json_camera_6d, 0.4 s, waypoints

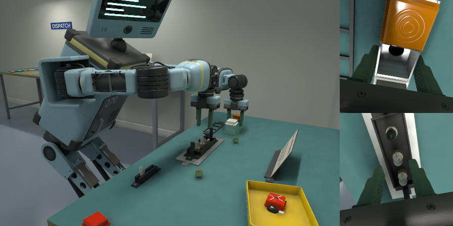R 143 46 1029, -1 96 27, 86 14 -50, 39. L 330 49 1260, 1 96 28, 85 14 -50, 50. Base. Camera 442, 0 -96 -28
{"right": {"position": [0.143, 0.046, 1.029], "rotation": [0.518, -0.222, 0.826, 0.856, 0.145, -0.497], "gripper": 0.039}, "left": {"position": [0.330, 0.049, 1.260], "rotation": [0.520, -0.239, 0.820, 0.854, 0.139, -0.501], "gripper": 0.050}, "base": [0.000, 0.000, 0.000]}

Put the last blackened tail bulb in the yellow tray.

{"right": {"position": [0.163, 0.063, 1.069], "rotation": [0.518, -0.223, 0.826, 0.855, 0.142, -0.498], "gripper": 0.039}, "left": {"position": [0.330, 0.049, 1.260], "rotation": [0.520, -0.239, 0.820, 0.854, 0.138, -0.501], "gripper": 0.047}, "base": [0.000, 0.000, 0.000]}
